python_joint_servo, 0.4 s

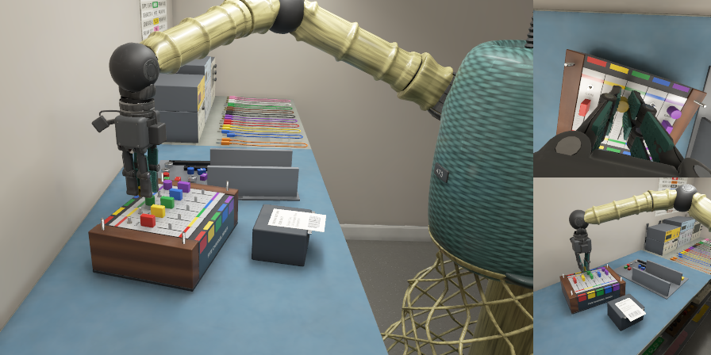R joints 116 12 61 75 -59 -76 72, 854 58 147, 0 -1 -100, -33 -94 1, 15. Torso joints 573. Base. Camera 708 902 511, -11 -92 -38, -99 10 4
arm.servo_j([2.019, 0.203, 1.058, 1.304, -1.025, -1.332, 1.256])
arm.gripper.move(0.015)
torso.move(0.573)
base.move(0.000, 0.000, 0.000)

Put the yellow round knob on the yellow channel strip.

arm.servo_j([2.007, 0.164, 1.053, 1.266, -1.013, -1.328, 1.263])
arm.gripper.move(0.000)
